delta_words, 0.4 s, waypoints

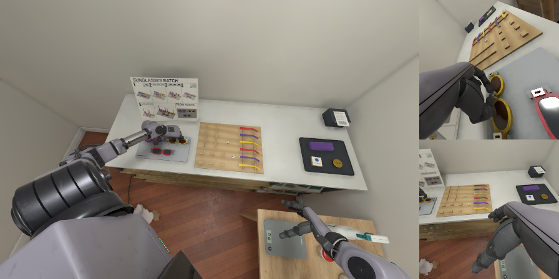R 268 583 -41, -57 82 -3, 44 34 83, 96, tips 15 -12 123, 26 105 124, 5 106 125, -16 106 122, -40 102 103. L -215 871 410, 1 100 10, -99 3 -17, 2, tips 16 -32 108, 22 -55 110, 5 -44 67, -12 -42 60, -27 -39 54. Base. Head 46 65. Camera 1727, 0 91 42, 100 0 0

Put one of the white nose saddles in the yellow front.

R right 0t500500500i500500500r500500500 L down 6 tipaway 0 close 2t501497498i500503498m500499500r500500500l500500500 B500500500
